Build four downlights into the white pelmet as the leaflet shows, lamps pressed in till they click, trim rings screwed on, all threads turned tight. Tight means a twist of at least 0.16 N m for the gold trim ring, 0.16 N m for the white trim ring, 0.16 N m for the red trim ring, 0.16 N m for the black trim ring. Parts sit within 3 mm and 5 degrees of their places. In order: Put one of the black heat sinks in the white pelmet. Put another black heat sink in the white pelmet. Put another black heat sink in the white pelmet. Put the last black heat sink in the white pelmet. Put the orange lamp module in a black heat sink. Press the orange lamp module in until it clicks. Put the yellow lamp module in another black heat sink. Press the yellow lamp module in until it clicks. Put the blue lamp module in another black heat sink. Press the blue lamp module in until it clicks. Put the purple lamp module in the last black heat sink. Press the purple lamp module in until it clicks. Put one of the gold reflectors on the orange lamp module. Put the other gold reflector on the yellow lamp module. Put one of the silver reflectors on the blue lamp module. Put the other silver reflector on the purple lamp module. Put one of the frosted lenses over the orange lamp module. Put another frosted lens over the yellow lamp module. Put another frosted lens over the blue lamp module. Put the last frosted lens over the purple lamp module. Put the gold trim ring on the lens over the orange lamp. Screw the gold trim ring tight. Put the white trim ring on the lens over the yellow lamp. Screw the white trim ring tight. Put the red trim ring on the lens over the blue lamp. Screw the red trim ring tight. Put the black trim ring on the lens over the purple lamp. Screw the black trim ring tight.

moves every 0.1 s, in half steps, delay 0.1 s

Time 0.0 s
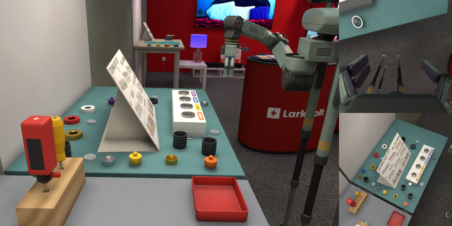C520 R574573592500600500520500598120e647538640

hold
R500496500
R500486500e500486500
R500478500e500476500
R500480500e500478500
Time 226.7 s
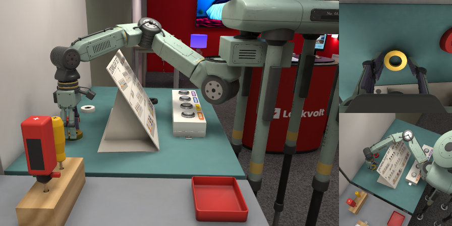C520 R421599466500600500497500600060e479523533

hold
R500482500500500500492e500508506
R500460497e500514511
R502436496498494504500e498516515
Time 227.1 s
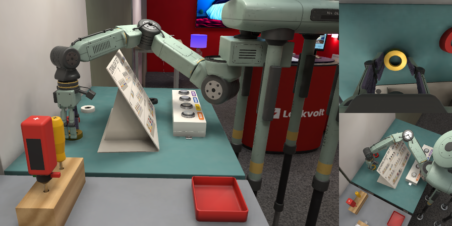C520 R421598466500600500497500600058e479524534

R503420492498486507500e498516515
R505404485498476513500e495522513
R506394480499470517500e490528507
R506388478499466520500e493514498
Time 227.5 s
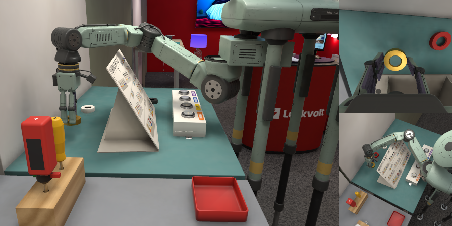C520 R421582464495600498488501599058e478527537

R508386476499464520500
R508388476499464517500
R511386476498464518500
R515392478498466518500e517460489
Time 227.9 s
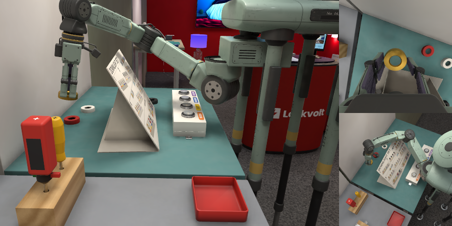C520 R423558460482598494464499593058e478526536

R522394477499464520500e520456489
R536404474501464518500e516466491
R553414472502464517500e502490490
R573428473505464517500e500494494
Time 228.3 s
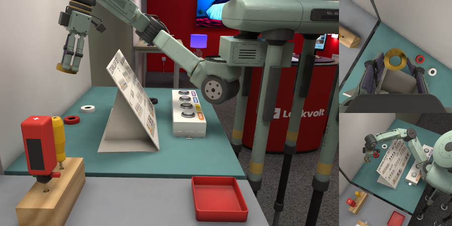C520 R427537455472595488442493581058e482519534

R589440475506464516500e507486499
R600454475508466512500e515478502
R606466476507470510500e517480501
R593478479507476507500e514482498
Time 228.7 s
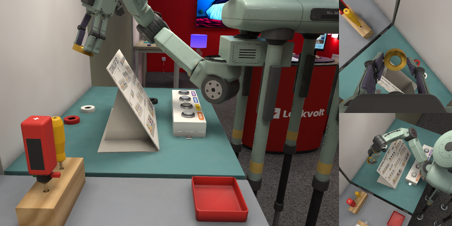C520 R445523450464592483425482564058e483516534

R573484484505480506500
R548490490506486503500
R530496494501492501500
R516498496
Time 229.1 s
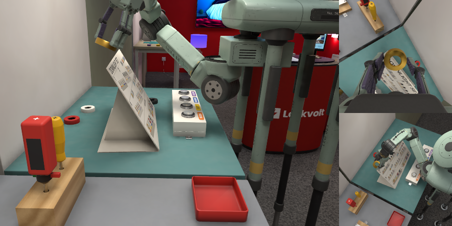C520 R461520446462590481418476551058e486513534

R504500499500500500500
hold
hold
hold
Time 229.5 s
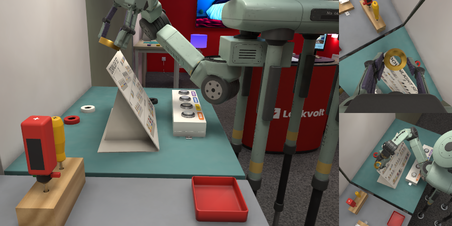C520 R462519446462590481417475550058e486513533

B499497500
B499493500
B498488500
B497483500
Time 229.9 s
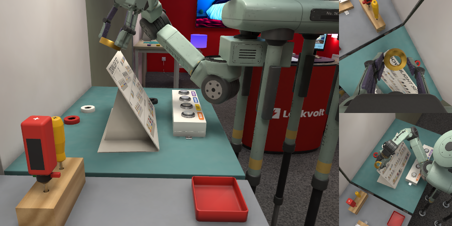C520 R463519448462590481417475550058e486513535

B496478500
B496474500
B495470500
B494466501
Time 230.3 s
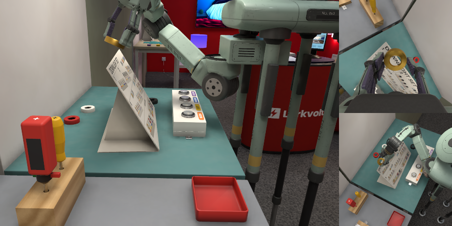C520 R464519457462590481417475550058e487513543

B494463501
R501498501 B494461500
B493459500
B492456500
